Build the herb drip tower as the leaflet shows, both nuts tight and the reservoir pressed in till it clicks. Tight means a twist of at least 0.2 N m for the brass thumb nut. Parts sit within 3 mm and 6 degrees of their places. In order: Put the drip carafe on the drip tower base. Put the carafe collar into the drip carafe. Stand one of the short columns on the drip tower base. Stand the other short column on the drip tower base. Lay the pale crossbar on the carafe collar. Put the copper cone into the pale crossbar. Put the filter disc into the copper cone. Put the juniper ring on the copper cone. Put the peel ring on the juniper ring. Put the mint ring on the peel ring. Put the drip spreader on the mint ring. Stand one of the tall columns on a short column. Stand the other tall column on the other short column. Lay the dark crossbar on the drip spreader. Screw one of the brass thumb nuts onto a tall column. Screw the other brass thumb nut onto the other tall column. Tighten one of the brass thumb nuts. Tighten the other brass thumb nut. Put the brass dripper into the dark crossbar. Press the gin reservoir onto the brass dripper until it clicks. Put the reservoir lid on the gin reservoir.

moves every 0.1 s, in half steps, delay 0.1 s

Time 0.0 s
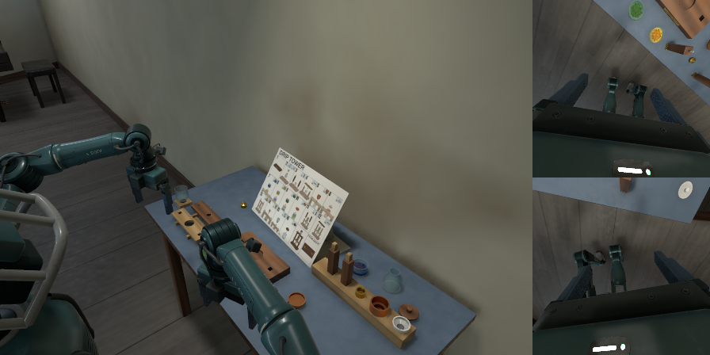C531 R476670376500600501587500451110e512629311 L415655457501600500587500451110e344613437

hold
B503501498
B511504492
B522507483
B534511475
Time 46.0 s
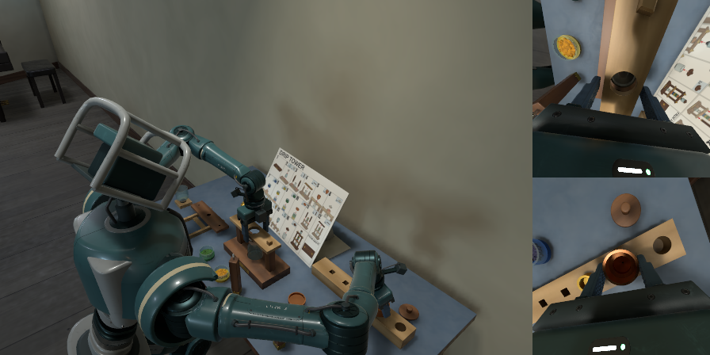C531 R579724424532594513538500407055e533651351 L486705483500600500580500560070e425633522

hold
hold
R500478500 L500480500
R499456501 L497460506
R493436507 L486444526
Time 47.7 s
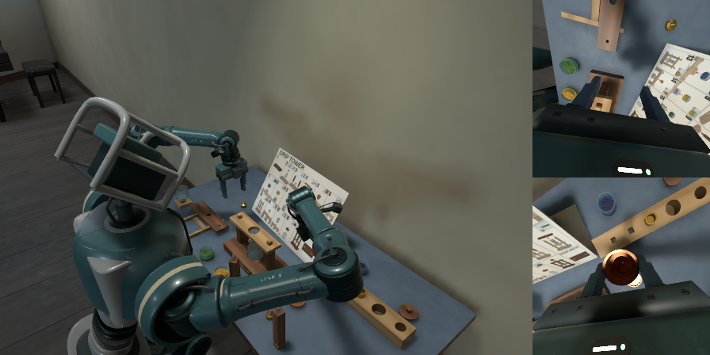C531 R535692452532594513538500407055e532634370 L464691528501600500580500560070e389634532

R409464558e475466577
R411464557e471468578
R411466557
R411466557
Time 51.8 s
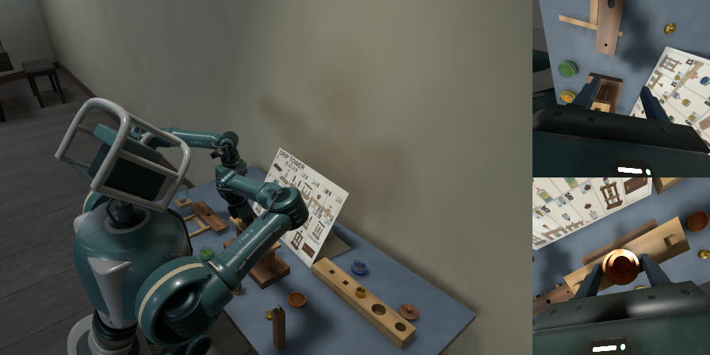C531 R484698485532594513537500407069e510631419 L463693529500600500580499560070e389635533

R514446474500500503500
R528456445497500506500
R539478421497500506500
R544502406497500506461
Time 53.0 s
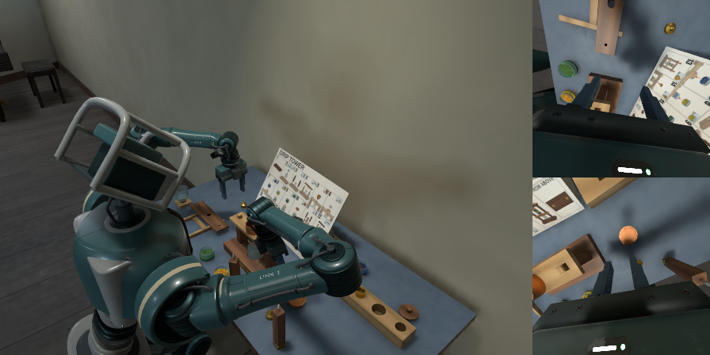C531 R508698435522597509538501407030e532633364 L463693529500600500580500560070e388635533

R546526405497500506500
R546528405497500506500
R546528405497500506500
R546526405497500506500
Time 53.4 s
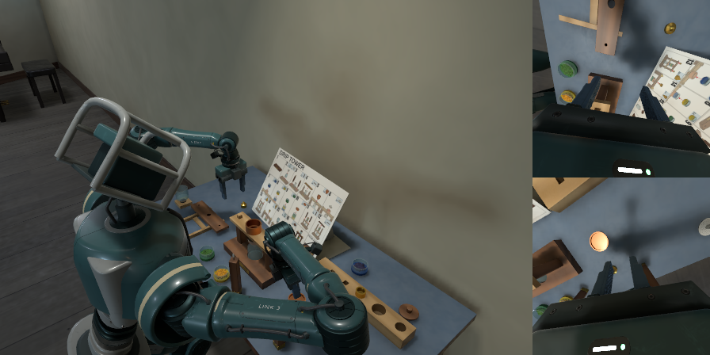C531 R517704415518598508538501407030e528641338 L463693529501600500580500560070e388635533

R546526405497500506500
R547526406496500504500
R547528406496500504500
R549528405498500504500
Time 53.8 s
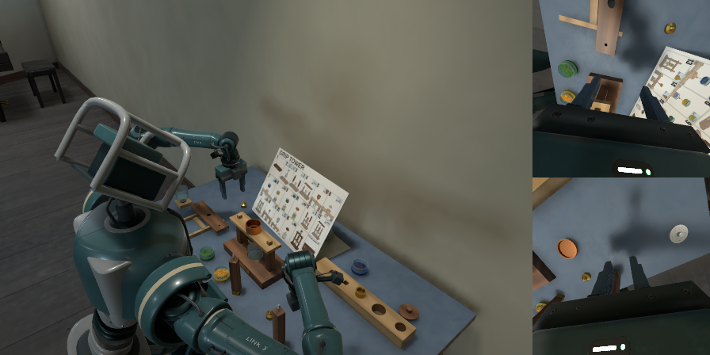C531 R526708397515599506538500407030e520648321 L463693529501600500580500560070e388635533

R549530405498500504500
R546532407497500506500
R543538410497500506500e440524455
R541542417497500506500e449524465
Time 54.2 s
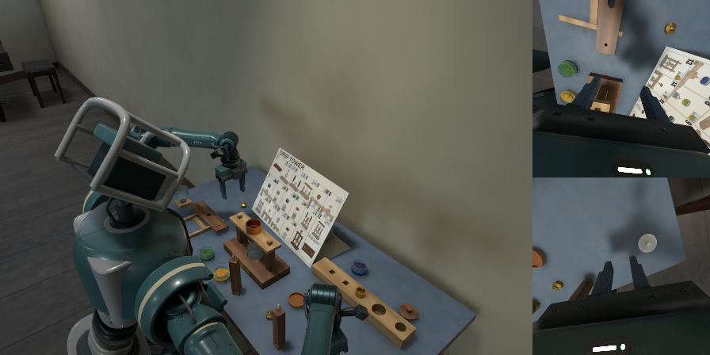C531 R536716375510599505538501407030e501656303 L463693529501600500580500560070e388635533

R530542438497500503500
R519536461
R508522482 L500502500
hold
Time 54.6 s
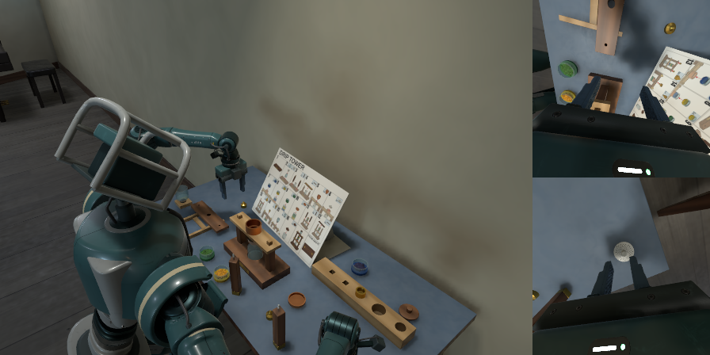C531 R541723365508600504538500407030e496658300 L463693529501600500580499560070e389635533

hold
hold
R503514500
R506528500
R506540497
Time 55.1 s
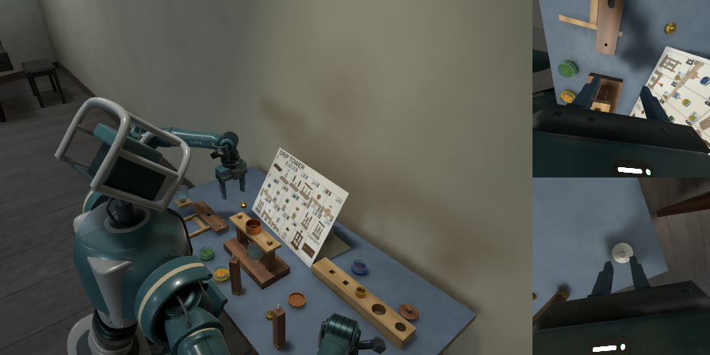C531 R541724365509600503538500407030e497658300 L463693529501600500580499560070e389635533

R504540499
R501538499
R500532500
R500520500
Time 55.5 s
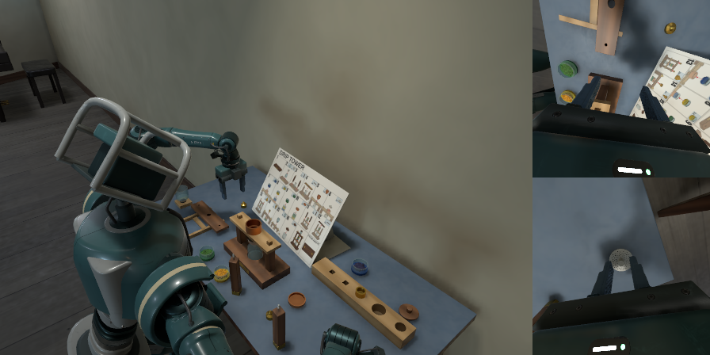C531 R542732365508600503538500407030e499657301 L464693529500600500580499560070e389635533

hold
hold
R500500500499500501470
hold
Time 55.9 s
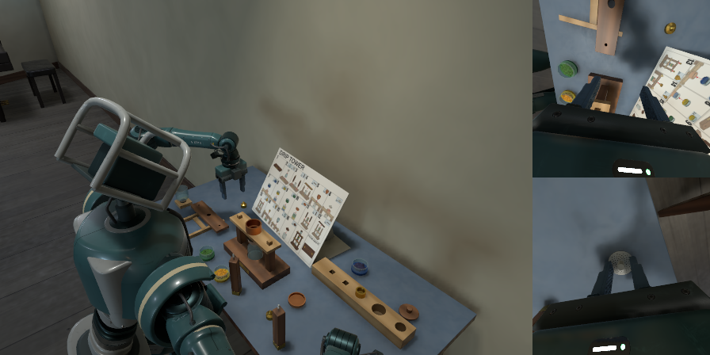C531 R542735365509600503538500407030e500657302 L464693529500600500580499560070e389635533

hold
hold
hold
hold
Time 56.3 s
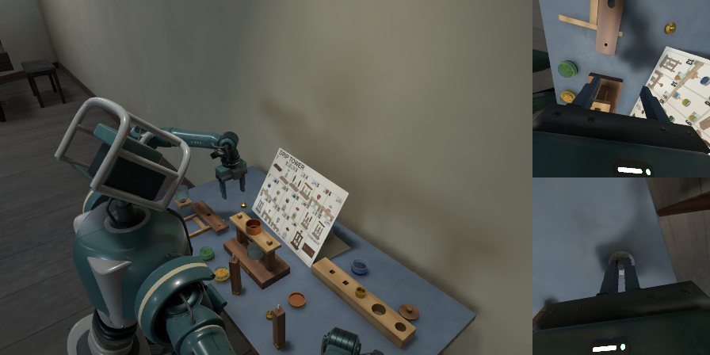C531 R542735365508600503538500407011e500657302 L464693529500600500580499560070e389635533

hold
hold
R499478501
R497452508
R489428526
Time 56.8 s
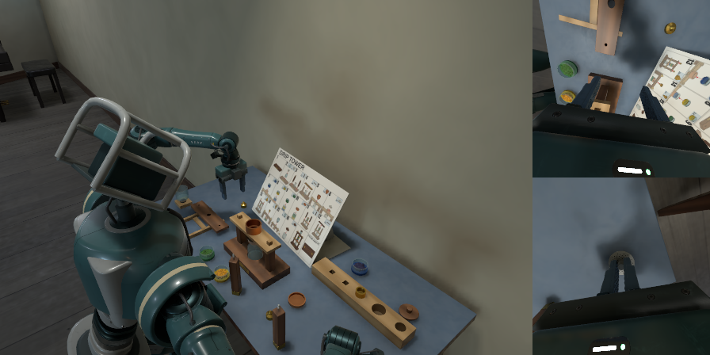C531 R542732365508600503538500407010e500657302 L464693529500600500580500560070e389635533

R478418544
R469422564
R461434579
R456448588
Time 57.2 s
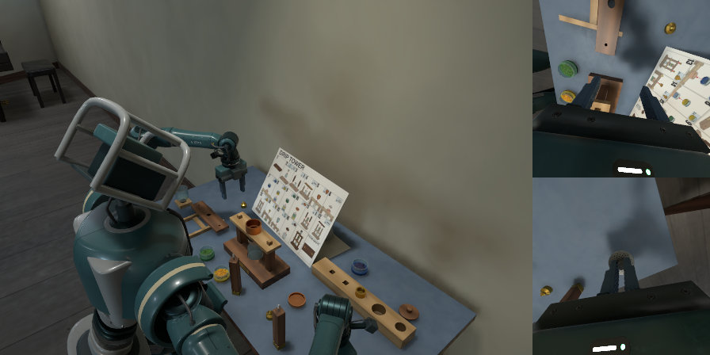C531 R536714378508600503538499407010e505655306 L463693529500600500580499560070e389635533

R453458591
R452466593e566464575
R451470595e565454587
R453472597e560452596
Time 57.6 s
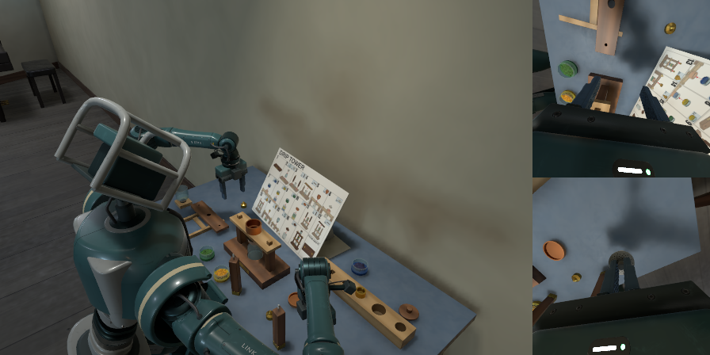C531 R526707398508600503538499407010e520647321 L464693529500600500580499560070e389635533

R453474597e553456603
R453474597e544460611
R451472598e534460615
R450472597e523460617
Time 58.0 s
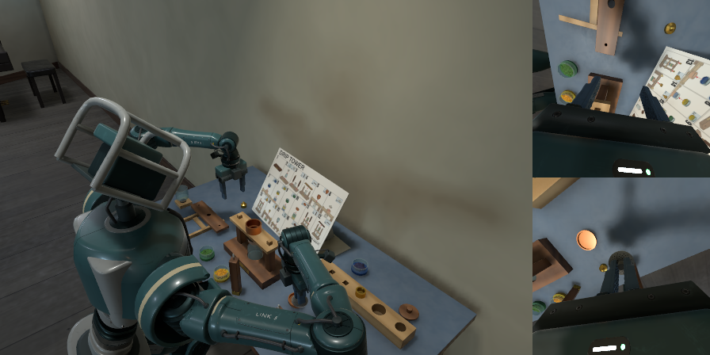C531 R517702416508600503538499408010e528640338 L464693529500600500580499560070e389635533

R453474597
R453474597
R453474597500502500500
R451472598501502499500
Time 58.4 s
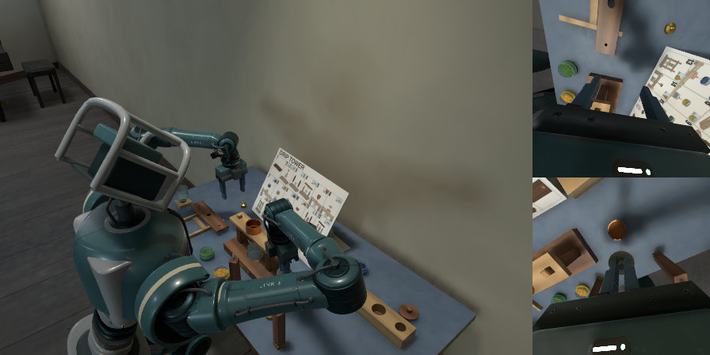C531 R506696439508600503538500407010e532632369 L464693529500600500580499560070e389635533

R451472598501500499500e478476607
R453474597e470476603
R453474597
R451476598
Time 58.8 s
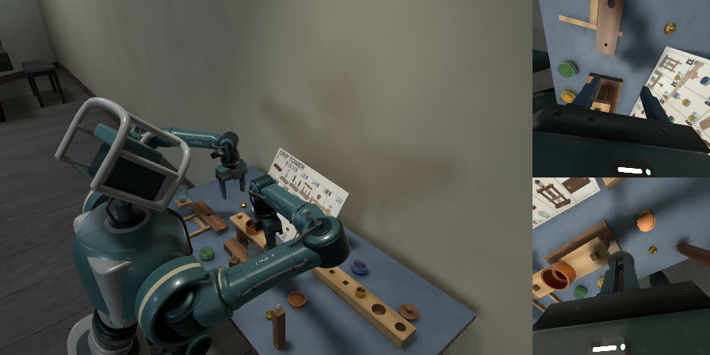C531 R497691457508600503538499407010e528628386 L464693529500600500580499560070e389635533

R451478598
R451482598501500499500
R454490593
R465506572
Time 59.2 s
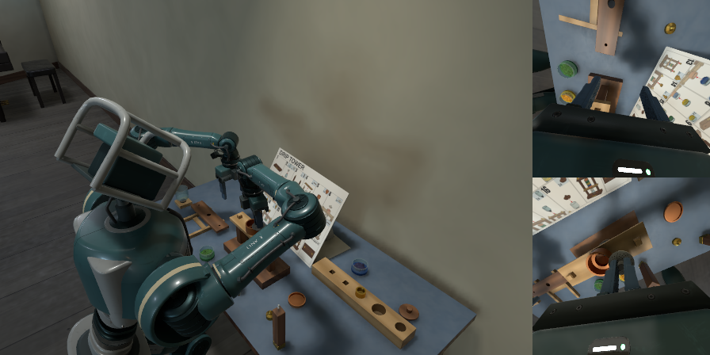C531 R487686477508600502537499407010e518627406 L464693529500600500580500560070e389635533

R479518546
R493516522
R498506507
hold
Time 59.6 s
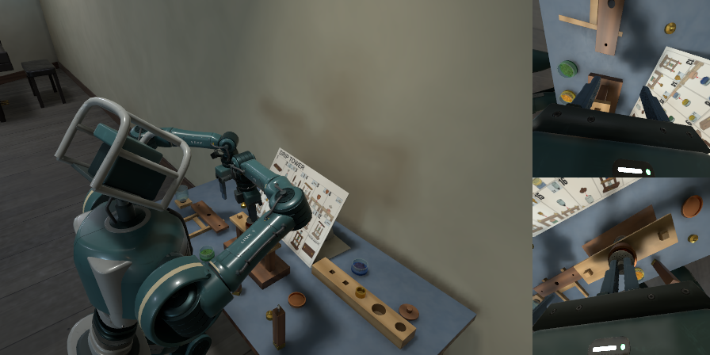C531 R483689486508600503537500407010e512629416 L464693529500600500580500560070e389635533

hold
hold
hold
R501508499
R500514497
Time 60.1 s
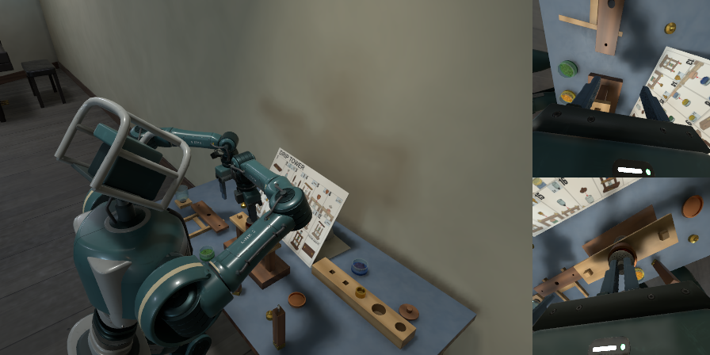C531 R483689485508600503538500407010e512629416 L464693529500600500580499560070e389635533

R500518497
R500518500e500502500
R500522500
R500526500
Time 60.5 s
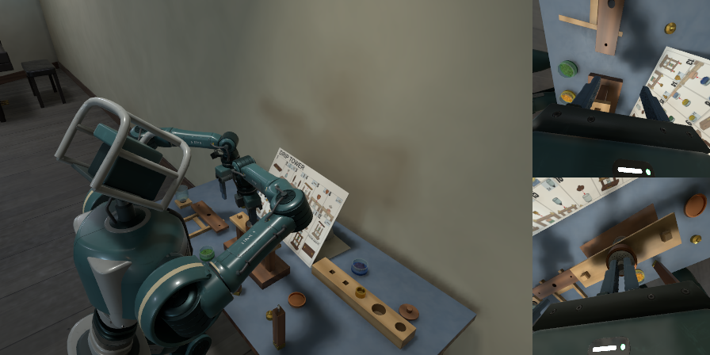C531 R483693485508600503538500407010e512630416 L464693529500600500580500560070e389635533

R500528500
R501526499
R499518499
hold
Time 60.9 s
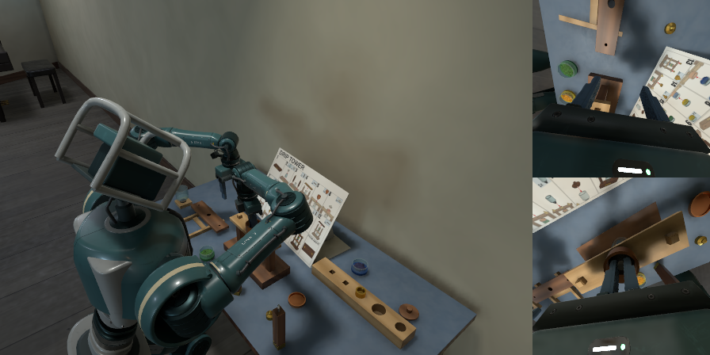C531 R483698485508600503537500407010e512633417 L464693529501600500580499560070e389635533

hold
hold
R500502500500498500510
R500500500500500500507
hold
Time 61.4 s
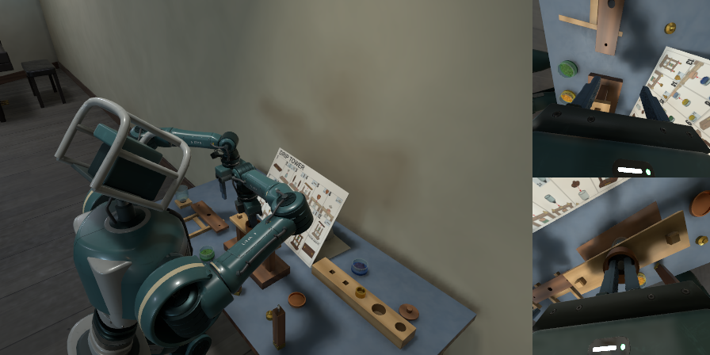C531 R483698485508600503538500407017e513633417 L464693529501600500580499560070e389635533

hold
hold
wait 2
R500476500
R504452499500498500500
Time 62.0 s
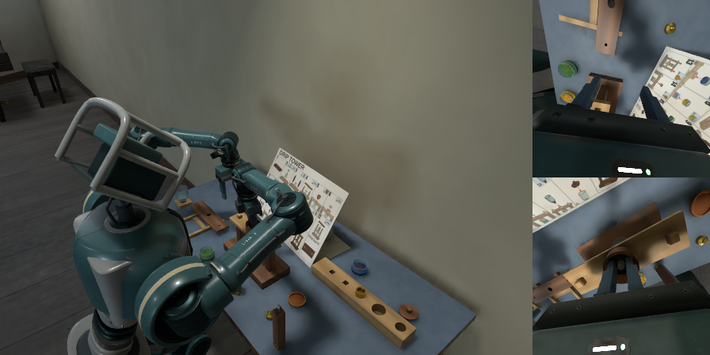C531 R483698485508600503537500407017e513632417 L464693529500600500580500560070e389635533

R528438486502496496500
R554442470502494493500
R577460454502492493500
R590482448503492494540
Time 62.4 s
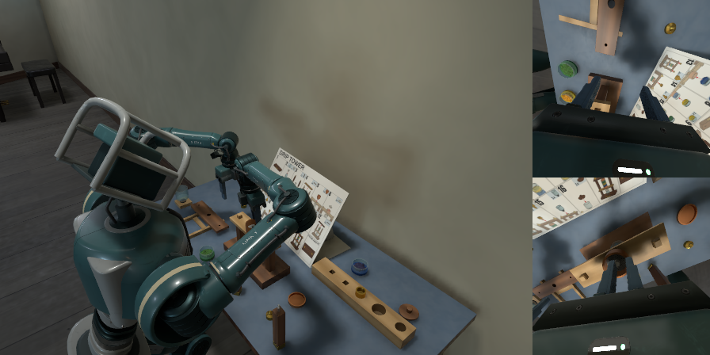C531 R490686481511599505541500409017e517627408 L463693529501600500580499560070e389635533

R600502450503492494540
R603514458502492493540
R605524470502492493540e531512445
R604532481503492492533
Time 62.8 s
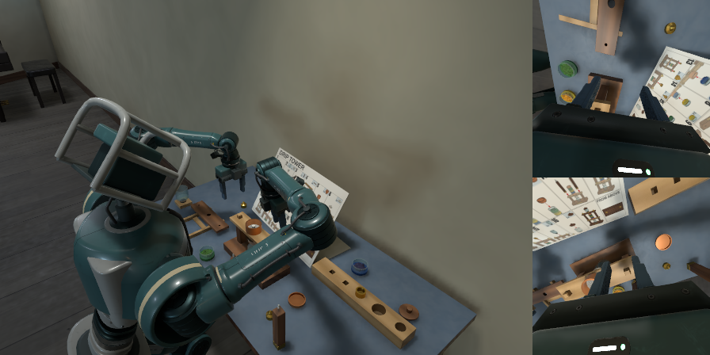C531 R511687471515599508546500411046e526629393 L464693529501600500580499560070e389635533

R604538489505492493500
R604542495503492494500
R605544502505494493500
R602546508503494492500
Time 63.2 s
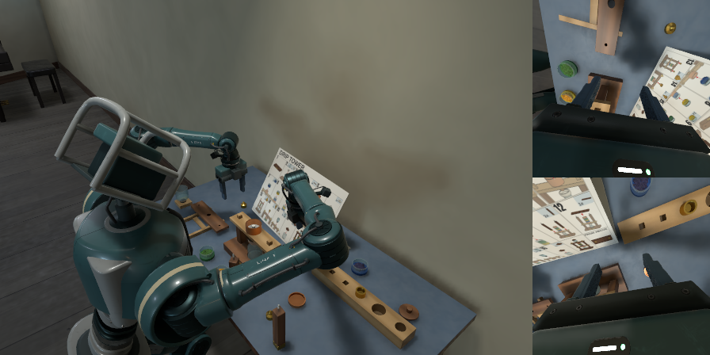C531 R530694469518598511550500414075e529633388 L464693529501600500580499560070e389635533

R600550509503492492500
R599550510505492493500
R599552510505492493500
R597554512505492493500
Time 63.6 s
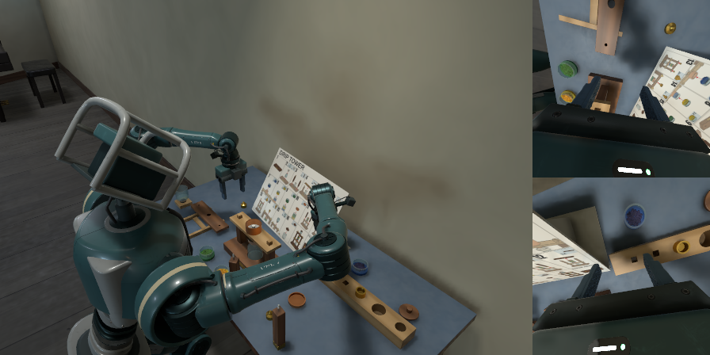C531 R554705470523596515555500417075e531643389 L464693529501600500580499560070e389635533

R593558513506492492500
R584560513506494492500
R560554510505494493500
R536542507
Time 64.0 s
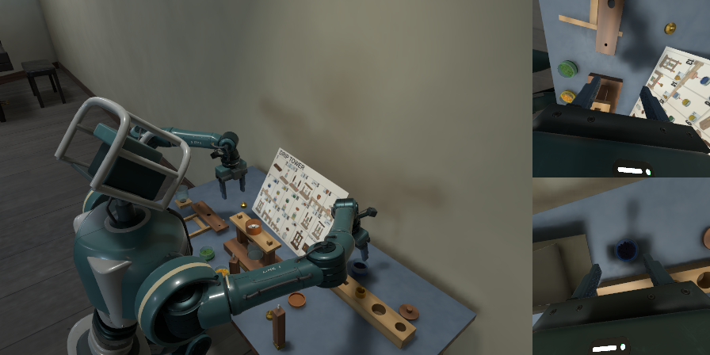C531 R571716472526595519559500419075e530651392 L464693529501600500580499560070e389635533

R515524505503498497500
hold
hold
hold
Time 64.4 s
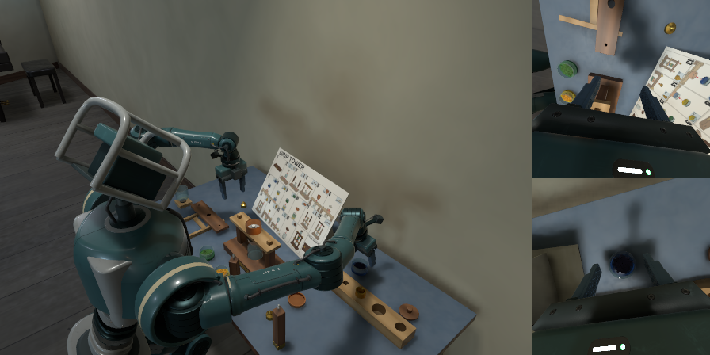C531 R576722473527594521560500420075e529655394 L464693529501600500580499560070e389635533

hold
R496522501
R492544500
R492558500
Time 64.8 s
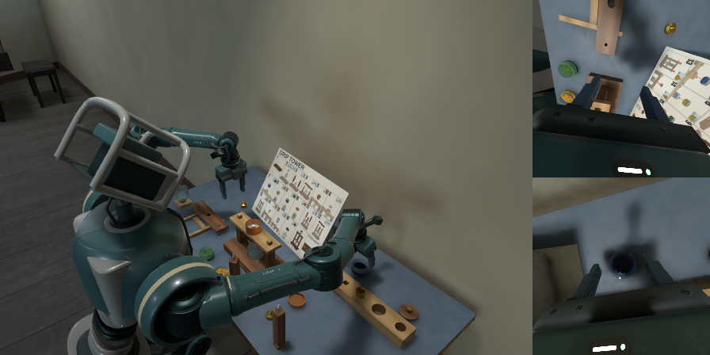C531 R575725473527594521560500420075e529656394 L463693529501600500580499560070e389635533

R496550498
R500530500
R500510500
hold
